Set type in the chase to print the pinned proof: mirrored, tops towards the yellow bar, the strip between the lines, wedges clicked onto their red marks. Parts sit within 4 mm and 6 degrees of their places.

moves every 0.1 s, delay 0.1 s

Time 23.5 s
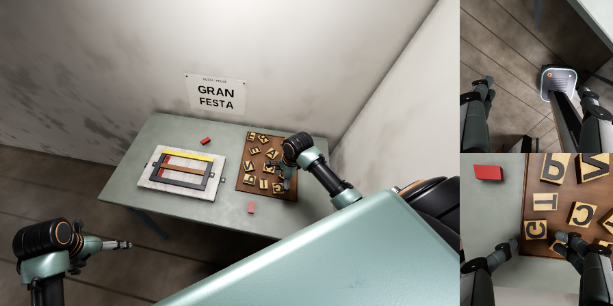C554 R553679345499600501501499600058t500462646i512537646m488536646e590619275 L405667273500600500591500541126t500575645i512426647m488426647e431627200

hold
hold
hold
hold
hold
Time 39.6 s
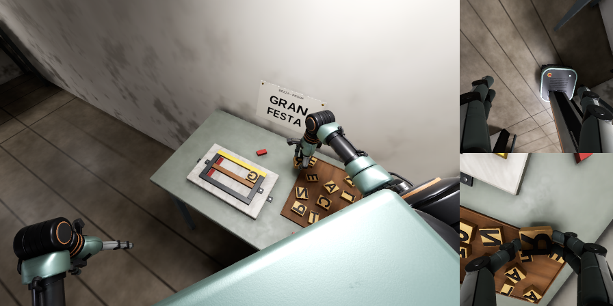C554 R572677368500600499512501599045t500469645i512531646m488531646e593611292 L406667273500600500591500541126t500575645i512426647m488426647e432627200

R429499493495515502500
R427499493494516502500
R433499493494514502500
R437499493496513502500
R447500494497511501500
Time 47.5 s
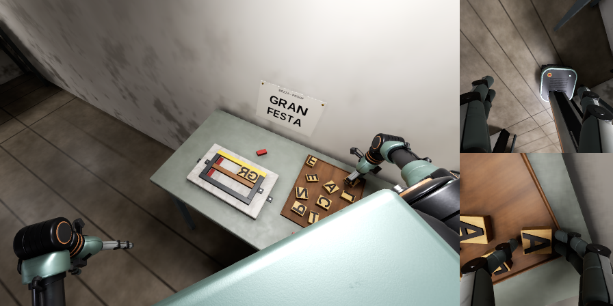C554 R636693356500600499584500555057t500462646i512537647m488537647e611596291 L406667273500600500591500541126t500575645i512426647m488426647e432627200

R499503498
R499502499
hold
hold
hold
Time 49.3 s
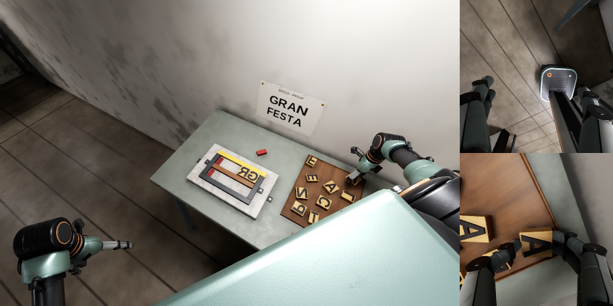C554 R636689356500600500584500555045t500469645i512531646m488531646e612594290 L406667273500600500591500541126t500575645i512426647m488426647e431627200

R487470500500499500500
R475475501500498501500
R462483502500496501500
R450489503500495500500
R441495504500494500500
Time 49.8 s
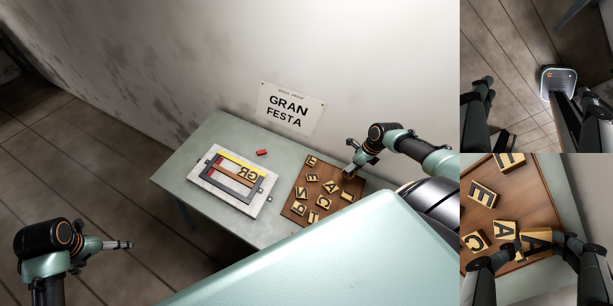C554 R620678358501600500581500559045t500469645i512531646m488531646e621583287 L406667273500600500591500541126t500575645i512426647m488426647e431627200

R436498505500494501500
R434498506500494501500
R434498506500494500500
R434498506500494500500
R433499506500493501500
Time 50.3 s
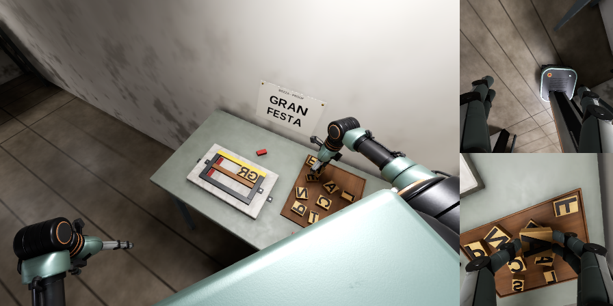C554 R585677361500600500573500568045t500469645i512531646m488531646e608602287 L406667273500600500591500541126t500575645i512426647m488426647e432627200

R434499506499493502500
R434499505498494503500
R435499505497494503500
R434499506497493503500
R433498506497493503500
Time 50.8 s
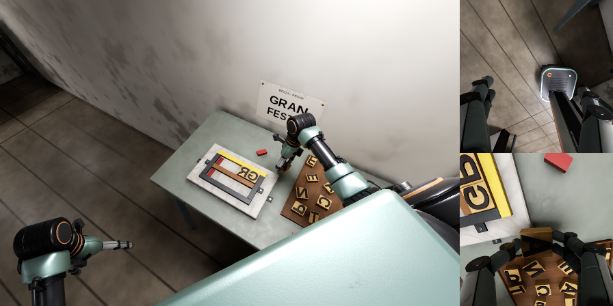C554 R550677364496600495564506576045t500469645i512531646m488531646e579618292 L406667273500600500591500541126t500575645i512426647m488426647e432627200

R435498506497494503500
R434499506497494502500
R436499505497494502500
R442499505498494502500
R453500504499495501500
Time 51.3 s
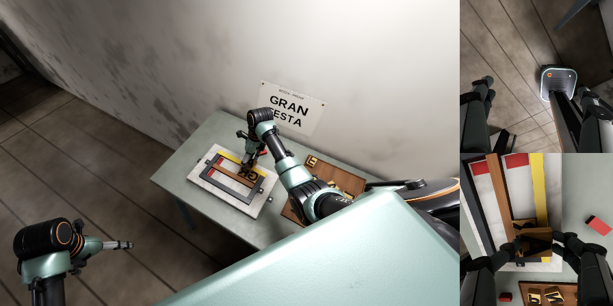C554 R519677367493599489556513582045t500469645i512531646m488531646e554619298 L406667273500600500591500541126t500575645i512426647m488426647e432627200

R464501503500496501500
R479502501
R489503500
R497502499
hold
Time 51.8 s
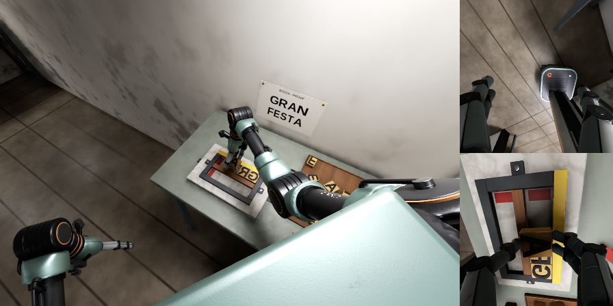C554 R505679368493599488552514584045t500469645i512531646m488531646e540616301 L406667272500600500591500541126t500575645i512426647m488426647e432627200

hold
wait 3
R502500499
hold
hold
R500499499500499500500
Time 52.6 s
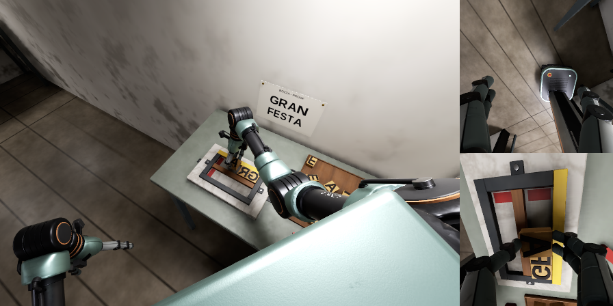C554 R505679368492599488552514584045t500469645i512531646m488531646e540616301 L406667272500600500591500541126t500575645i512426647m488426647e432627200

hold
R500501499
R501506499
R501509499500501500500
R501509499
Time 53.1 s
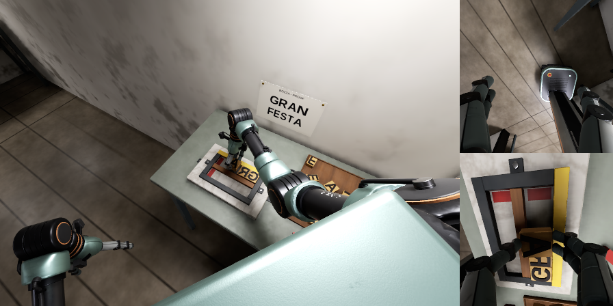C554 R505682368493599488552514585045t500469645i512531646m488531646e540616302 L406667273500600500591500541126t500575645i512426647m488426647e432627200

R501507499
R500505499
R501503500
R503500502
R504500502502500498500
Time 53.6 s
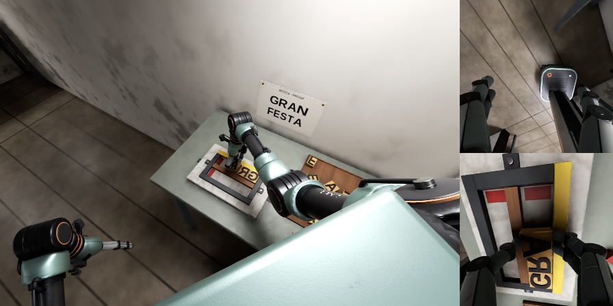C554 R506685369493599488552514584045t500469645i512531646m488531646e540615302 L406667273500600500591500541126t500575645i512426647m488426647e432627200

R502502500505500497500
R501503497507500496500
R501503496508500495500
R502502496507500496500
R502501497
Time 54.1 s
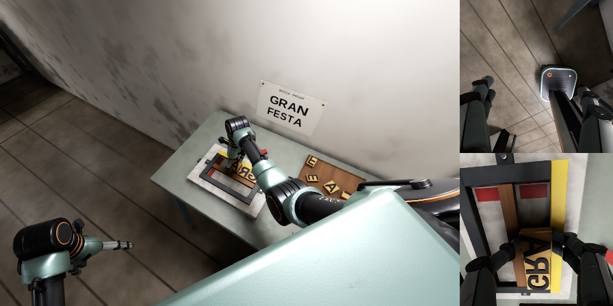C554 R506686368500600499552501585045t500469646i512531646m488531646e539619296 L406667273500600500591500541126t500575645i512426647m488426647e432627200

R502500498
hold
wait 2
R501499499t500510498i500492499m500492499
Rt500504500i500497500m500497500
Rt500499500i500501500m500501500
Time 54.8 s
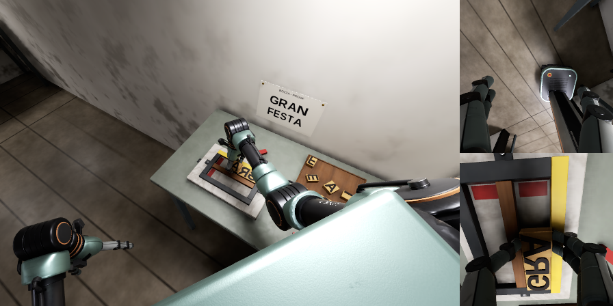C554 R507686368500600500552500585046t500468646i512531647m488531647e539619295 L406667273500600500591500541126t500575645i512426647m488426647e432627200

Rt500498500i500502500m500502500
Rt500497500i500503500m500503500
Rt500496500i500504500m500504500
Rt500496500i500504500
Rm500503500
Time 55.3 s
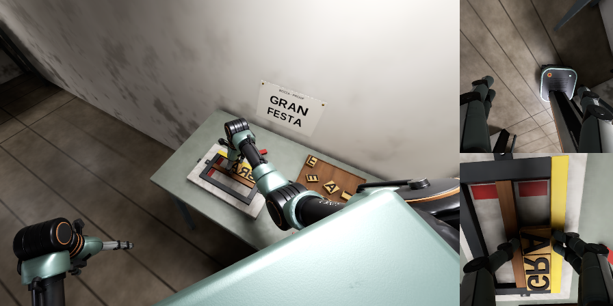C554 R507687368500600500552500585055t500463646i512535647m488535647e539619295 L406667273500600500591500541126t500575645i512426647m488426647e432627200

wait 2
R501498499
R501494499
R501489499
R502484498
R504480497
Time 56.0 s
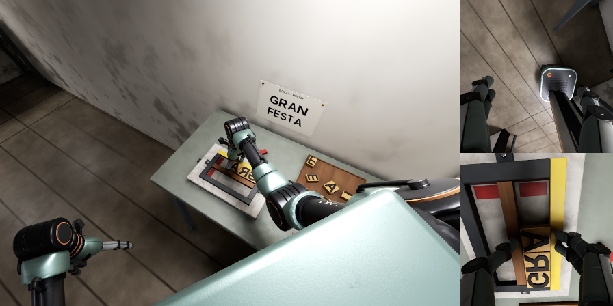C554 R507684368500600500552500585057t500462646i512537647m488537647e540619295 L406667273500600500591500541126t500575645i512426647m488426647e432627200

R511482495500498500500
R520487492500496500500
R533494486500494500500
R544498481500493500500
R554500477500491500500
